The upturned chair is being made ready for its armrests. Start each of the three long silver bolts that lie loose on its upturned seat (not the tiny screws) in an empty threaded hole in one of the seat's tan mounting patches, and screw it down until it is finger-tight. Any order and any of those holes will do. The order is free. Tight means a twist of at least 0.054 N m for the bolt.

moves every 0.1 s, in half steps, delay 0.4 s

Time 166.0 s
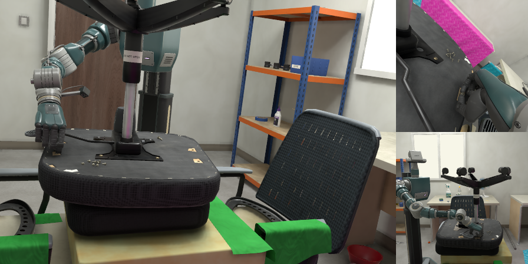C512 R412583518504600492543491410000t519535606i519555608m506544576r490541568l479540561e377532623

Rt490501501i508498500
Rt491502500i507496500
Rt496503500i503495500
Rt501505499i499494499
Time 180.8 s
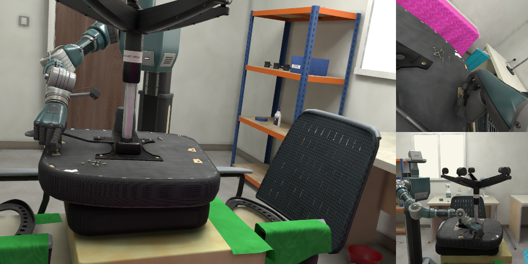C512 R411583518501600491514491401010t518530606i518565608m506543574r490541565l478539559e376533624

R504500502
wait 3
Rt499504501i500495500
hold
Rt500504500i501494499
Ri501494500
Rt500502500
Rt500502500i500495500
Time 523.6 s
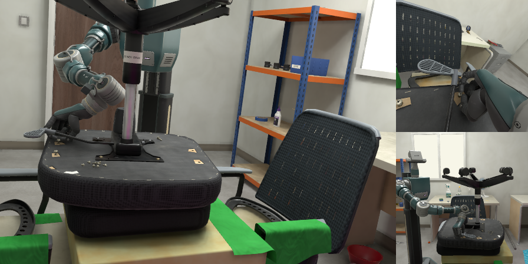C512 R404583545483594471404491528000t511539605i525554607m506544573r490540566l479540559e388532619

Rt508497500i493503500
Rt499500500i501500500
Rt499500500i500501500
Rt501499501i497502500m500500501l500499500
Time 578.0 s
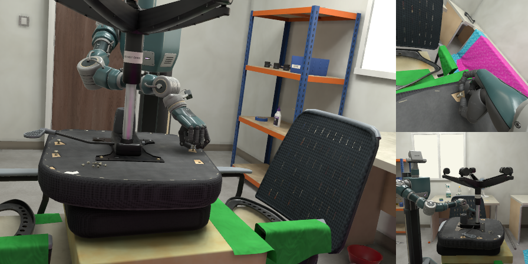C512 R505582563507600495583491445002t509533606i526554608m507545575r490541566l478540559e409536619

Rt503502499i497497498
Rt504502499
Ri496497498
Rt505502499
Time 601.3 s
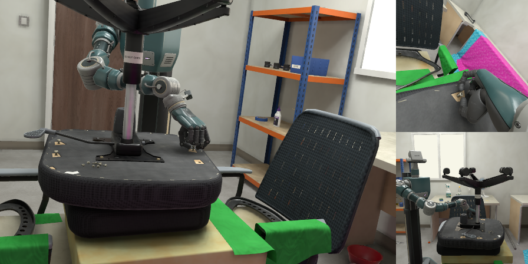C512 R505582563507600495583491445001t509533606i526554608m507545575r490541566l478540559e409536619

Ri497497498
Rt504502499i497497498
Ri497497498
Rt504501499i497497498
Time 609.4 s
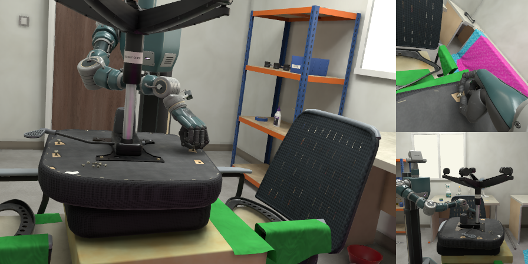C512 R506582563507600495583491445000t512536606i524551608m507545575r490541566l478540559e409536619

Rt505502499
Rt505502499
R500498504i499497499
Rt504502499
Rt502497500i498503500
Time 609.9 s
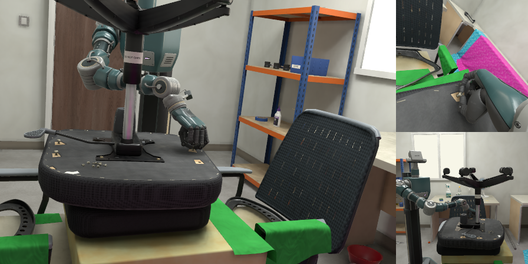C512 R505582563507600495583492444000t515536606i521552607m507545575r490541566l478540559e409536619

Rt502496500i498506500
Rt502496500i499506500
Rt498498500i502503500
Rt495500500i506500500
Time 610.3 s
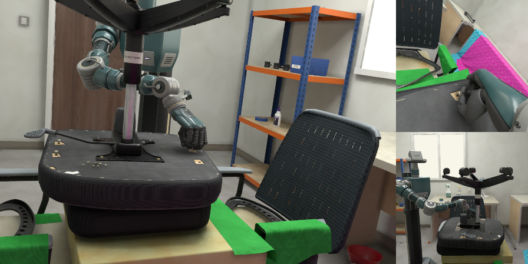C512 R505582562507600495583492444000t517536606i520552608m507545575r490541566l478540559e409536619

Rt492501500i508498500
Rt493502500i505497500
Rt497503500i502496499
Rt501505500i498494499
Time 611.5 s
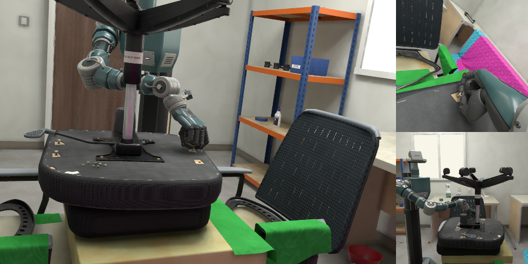C512 R505582563507600495583491445000t512536606i524551608m507545575r490541566l478540559e409536619

Rt505502499
hold
Rt503501499
Rt502499500i500501500
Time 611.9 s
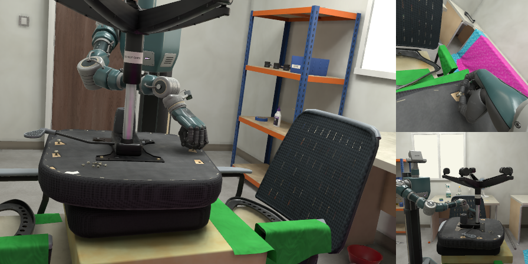C512 R505582563507600495583492444000t516536606i520552607m507545575r490541566l478540559e409536619

Rt502496500i499505500
Rt502495500i499506500
hold
Rt500499500
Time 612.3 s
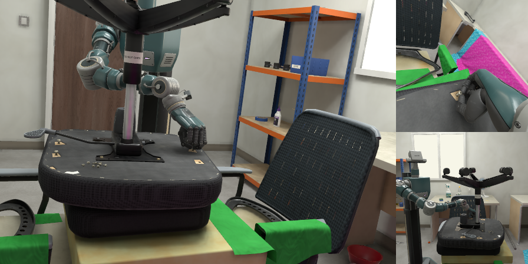C512 R505582563507600495583492444000t517535606i519552607m507545575r490541566l478540559e409536619

hold
Rt499500500i501500500
Ri500501500
Rt499501500i499503500m500499500r500499500l500499500
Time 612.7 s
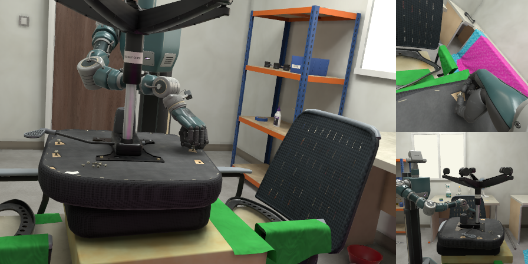C512 R505582563507600495583491445006t518530606i519558607m507545575r490541566l478540559e409536619

Ri499504501
hold
R500498504t500501500i500502500
R499498508
hold
Rt500501500
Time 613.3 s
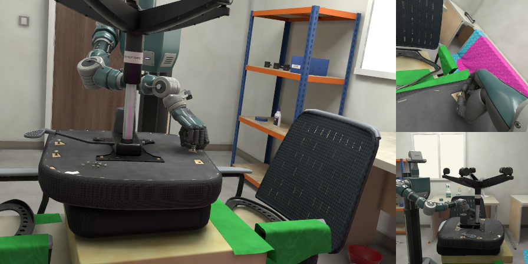C512 R505582563507600495583491445007t518531606i518561608m507544575r490540566l478539559e409536619

hold
hold
Rt500504500i500495500
hold
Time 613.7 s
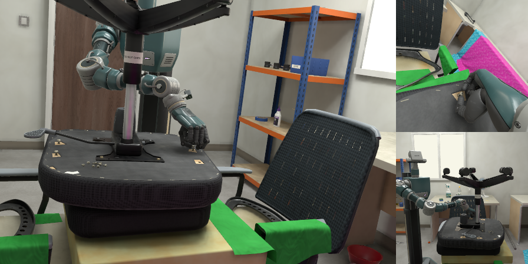C512 R505582564507600495583491445006t518532606i518562608m507544575r490540566l478539559e409536619

Rt500499500
Ri501495500
Ri501495500
Ri501495500
Rt500502499i500499499m499500499r500500499
Rt500504499i500499498m499500497r500500497l501500498
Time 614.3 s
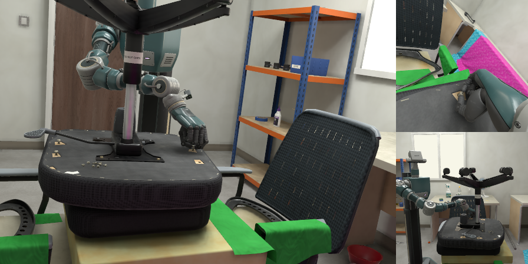C512 R505582564507600495583491445003t518533606i519557608m507544575r490540566l478539559e409536619

R498500504t500503499
Ri500497499m500500497r500500497l501500497
Rm500500497r500500497
Rm500500497l500501498
Rr499501498
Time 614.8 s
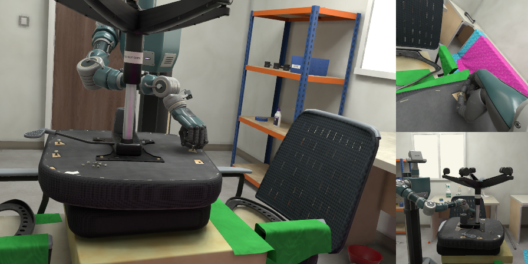C512 R505582564507600495583491445001t518534606i519555608m506544572r490540564l479539558e409536619

hold
hold
hold
hold
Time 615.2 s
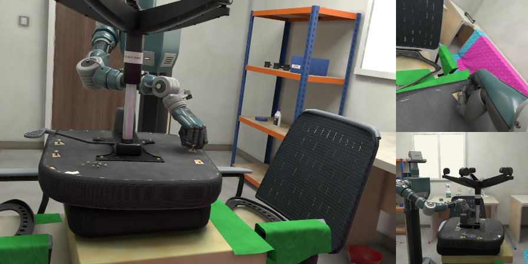C512 R505582564507600495583491445000t518534606i519555608m506544569r490541561l479540555e409536619

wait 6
Rt500502499i500499499m500500501r500500501l500500501
Rt500499500i500504500m500500502r500500502l500500502
Rt500498500i501505500m500500503r500500503
Rt497498500i504503500m500500503r500500503l500500502
Rt493500500i506500500m500500503l501500502
Rt491501500i507497500r500500502
Rt493502500i505496500m500501502l501500502
Rt498503500i502495500r500500502
Rt503505499i498494499
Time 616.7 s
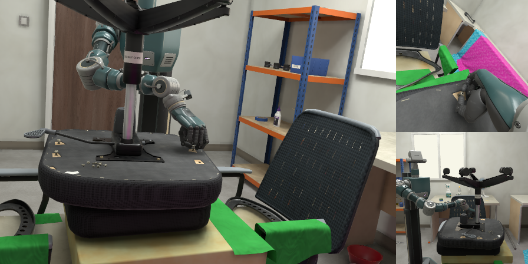C512 R505582564507600495583491445004t516532606i521559608m506544572r490541564l478540558e409536619

Rt505506499i496494498m500500501
Rl500500501
Rt503503499m500500501
Rt504502499i497497498
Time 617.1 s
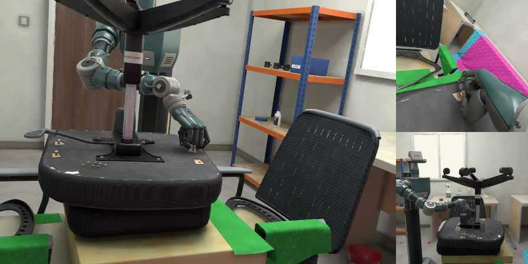C512 R505582564507600495583491445000t508535606i527554608m506545574r490541566l479540560e409536620

hold
Rt505501499i496497498r500500501
Rt505502499m500500501
Rt506502499i497497498
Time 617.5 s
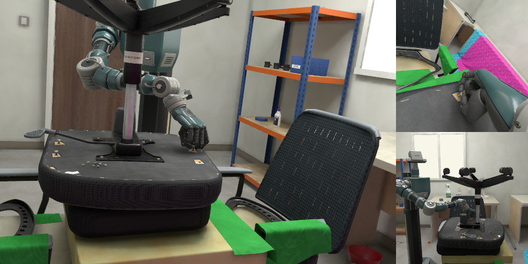C512 R505582564507600495583491445000t511538606i525553608m506545575r490541567l479540561e409536619

hold
Rt505503498
Rt503498500i499501500
Rt502497500i499504500
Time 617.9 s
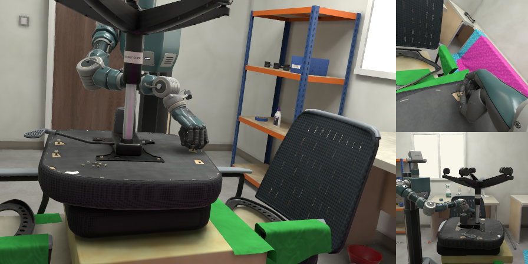C512 R505582564507600495583492445000t514536606i521554609m506545576r490541568l479540561e409536619

Rt502497500i499505500
Rt499498499i502504499
Rt494500500i505501500
Rt491501500i508498500
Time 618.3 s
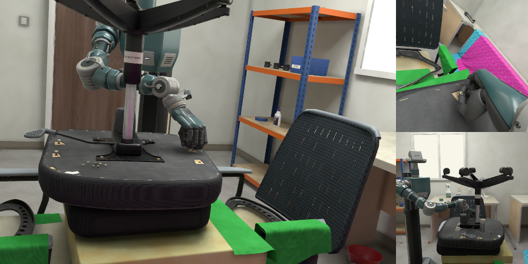C512 R505582564507600495583492444001t517534606i519555609m506545576r490541568l479540561e409536619

Rt491502500i507497500
Rt495503500i503496500
Rt500505500i499494499
Rt504506499i496493498
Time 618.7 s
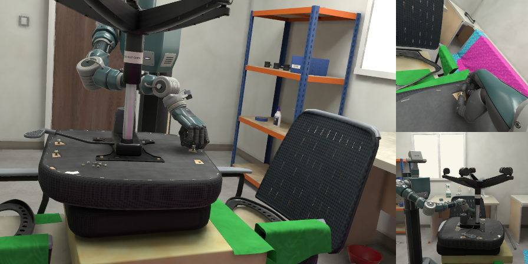C512 R505582564507600495583491445005t515532606i522559608m506545576r490541568l479540561e409536620

Rt505505499
Rt504503499
Rt504502499i498497498
Ri497497498
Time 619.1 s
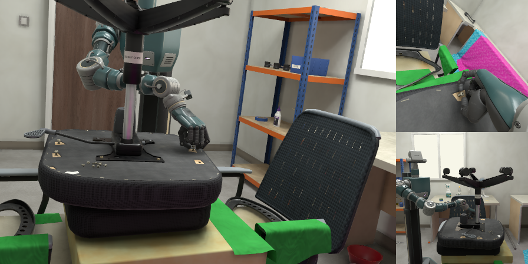C512 R505582564507600495583491445000t509536606i526553608m506545576r490541568l479540561e409536619

Rt505501499
Rt505502499i496497498
Rt506502498i497497498
hold
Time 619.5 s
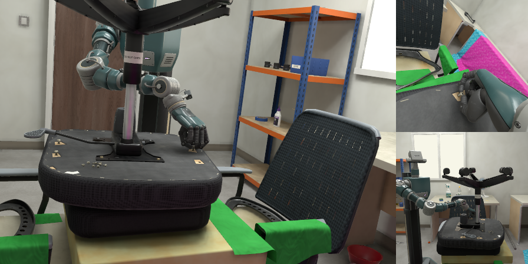C512 R505582564507600495583491445000t512537606i524553608m506545576r490541568l479540561e409536619

Rt505503498i499497498
Rt503499500i499501500
Rt503498500i499503500
Rt502497500i499505500
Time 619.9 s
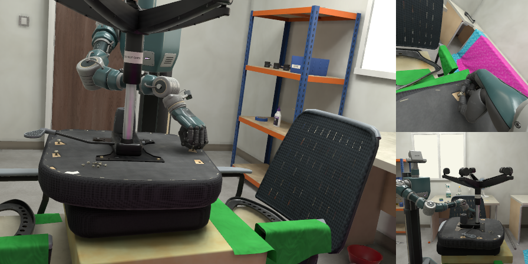C512 R505582564507600495583492445000t515535606i520554608m506545576r490541568l479540561e409536619

Rt500498500i500504500
Rt496499500i504502500
Rt492501500i507499500
Rt490502500i508497500
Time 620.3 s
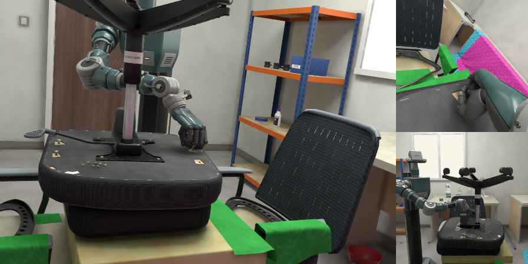C512 R505582564507600495583491445003t518533606i518557608m506545576r490541568l479540561e409536619

Rt494502500i505496500
Rt499503499i501495499
Rt503505499i497494498
Rt504506499i496494498
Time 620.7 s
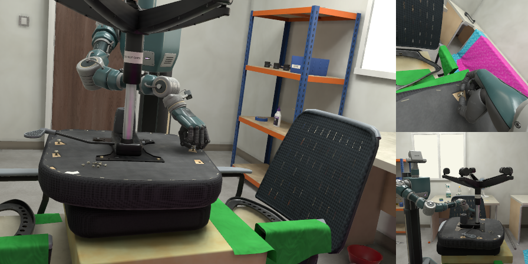C512 R505582564507600495583491445003t509533606i526557609m506545576r490541568l479540561e409536620

Rt504504500
hold
Rt504502499i498497498
Rt504502498i497497498
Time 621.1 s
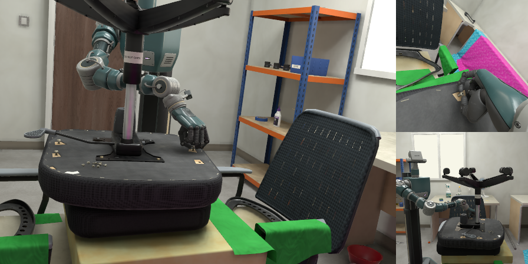C512 R505582564507600495583491445000t510537606i525553608m506545576r490541568l479540561e409536619

Rt505502498i496497498
Rt505502499i496497498
Rt506502499i497497498
hold
Rt504503498i500497498
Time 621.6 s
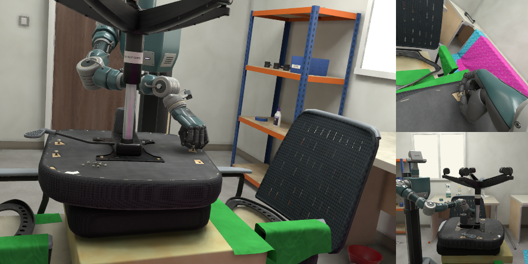C512 R505582564507600495583491445000t513536606i522554609m506545576r490541568l479540561e409536619

Rt502499500i500502500
Rt502497500i499505500
hold
Rt498498500i502503500
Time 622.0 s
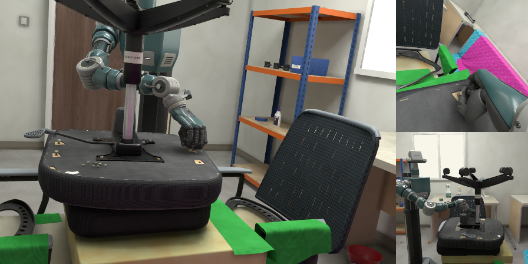C512 R505582564507600495583492444000t517535606i519554609m506545576r490541568l479540561e409536619

Rt493500500i506500500
Rt491501500i509498500
Rt492502500i507497500
Rt497503499i503496499
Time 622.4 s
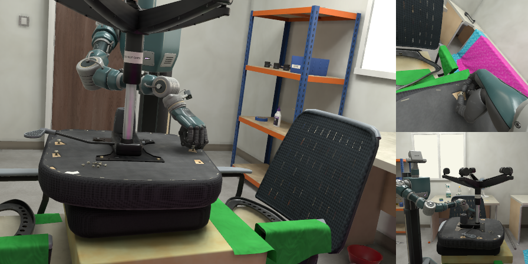C512 R505582564507600495583491445005t517532606i519559609m506545576r490541568l479540561e409536619

Rt501505499i498494498
Rt504506499i496493498
Rt504505500i496495499
Rt504503500
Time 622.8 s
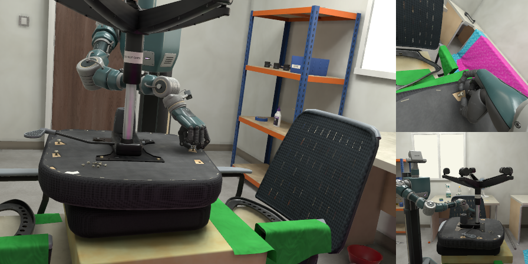C512 R505582564507600495583491445001t509535606i527555608m506545576r490541568l479540561e409536620

R499500502t504502499
Ri497497498
Rt505502498
Ri497497498
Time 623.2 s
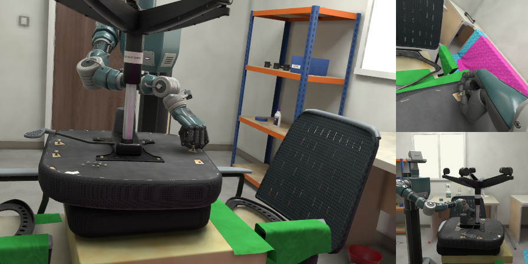C512 R505582564507600495583491445000t511537606i524553609m506545576r490541568l479540561e409536619

Rt505502499i497497498
Rt506502499
Ri499497498
Rt503499500i499501500
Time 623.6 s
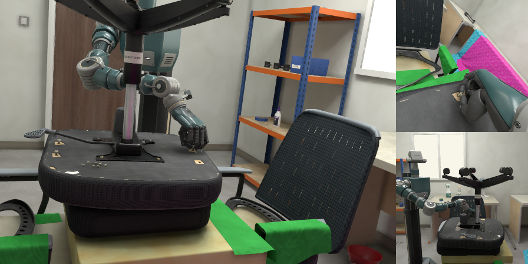C512 R505582564507600495583491445000t513536606i522554609m506545576r490541568l479540561e409536619

Rt502498500i499504500
Rt502497500i500505500
Rt500498499i501504499
Rt495499500i504502500
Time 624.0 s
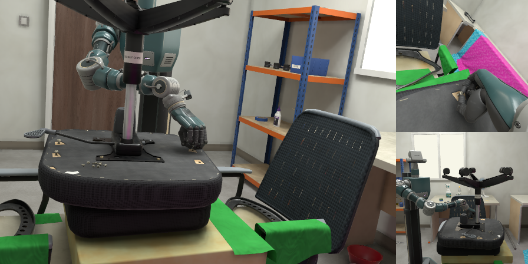C512 R505582564507600495583491444000t517535606i519554609m506545576r490541568l479540561e409536619

Rt491501500i507499500
Rt491502500i508497500
Rt495503500i505496500
Rt499504500i500494499
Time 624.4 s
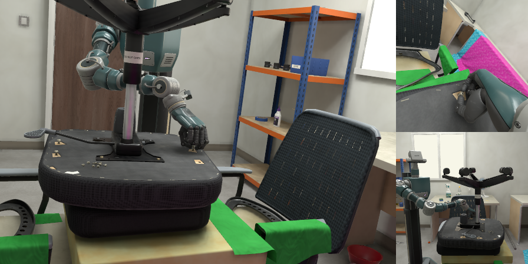C512 R505582564507600495583491445005t517532606i520559608m506545576r490541568l479540561e409536620

Rt503506499i496493498
Rt504506499i496494498
Rt504503499
Rt504502499
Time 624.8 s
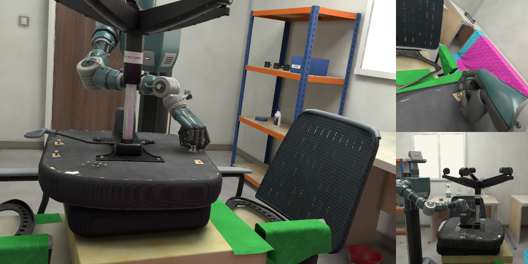C512 R505582564507600495583491445000t509535606i527555608m506545576r490541568l479540561e409536620

Rt504501499i497497498
Rt505501499
Rt505502499i496498498
Rt506502499
Ri497497498
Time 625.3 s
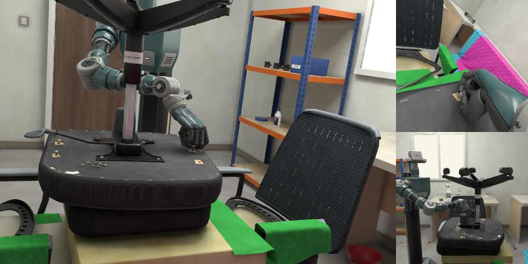C512 R505582564507600495583491445000t511537606i525552608m506545576r490541568l479540561e409536619

Rt505503498
hold
Rt503498500i500503500
Rt502497500i499505500
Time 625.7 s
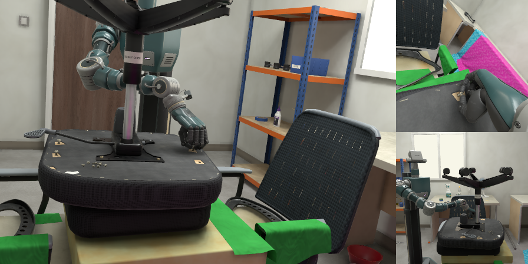C512 R505582564507600495583491444000t515536606i520554608m506545576r490541568l479540561e409536619

Rt501497500i500505500
Rt497499500i503503500
Rt493500500i507500500
Rt490502500i508497500
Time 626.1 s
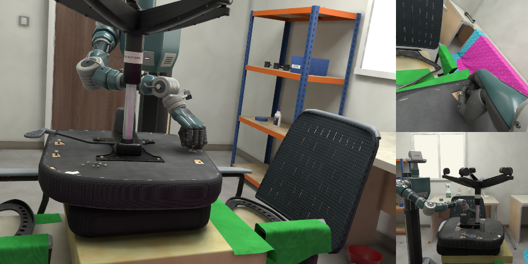C512 R505582564507600495583491445001t518534606i519555608m506545576r490541568l479540561e409536619

Rt493502500i506496500
Rt497503499i501495499
Rt502505499i497494499
Rt504506499i496494498
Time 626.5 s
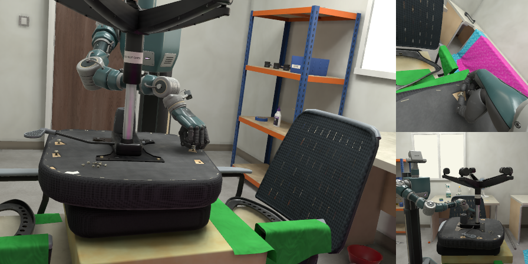C512 R505582564507600495583491445005t513532606i523559608m506545576r490541568l479540561e409536620

Rt505504500
hold
Rt504502499i498497498
Ri497497498
